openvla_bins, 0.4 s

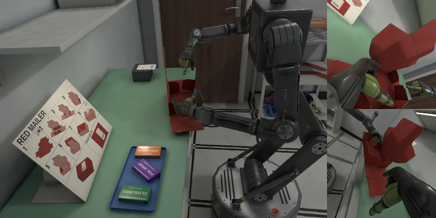R 149 -228 1535, -1 92 40, -52 33 -79, 71, tips 15 -13 123, 15 104 124, 6 44 74, -10 40 66, -22 39 60. L 93 -56 1236, 11 -47 88, 96 -19 -22, 67, tips 15 12 123, 16 -97 126, 6 -43 74, -10 -41 66, -21 -39 59. Base. Camera 1517, -8 -84 -53

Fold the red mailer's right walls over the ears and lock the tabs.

57 133 139 161 126 103 189 128 128 128 128 128 128 128 128 128 128 128 128 128 128 128 127 128 128 128 128 128 179 128 128 128 128 129 128 128 128 128 128 128 128 128 128 128 128 128 128
